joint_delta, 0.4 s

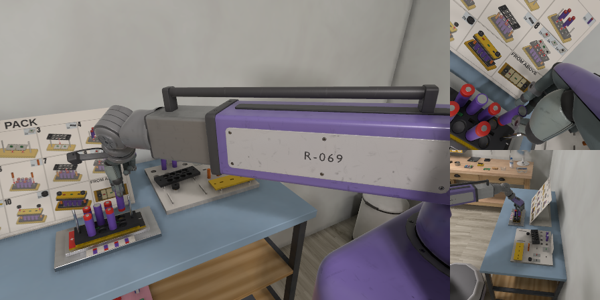R joints -37 85 96 -27 -57 48, 624 355 939, 1 -1 -100, 100 -3 1, 10, tips 15 34 122, 24 60 122, 6 58 123, -8 28 64, -17 31 57. Torso joints 691. Base. Camera -9 409 1317, 79 -45 -42, -50 -87 0

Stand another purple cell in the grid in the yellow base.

R492486500497508514490t501516494i499494499m499491496r500500499l500500501 B500500500
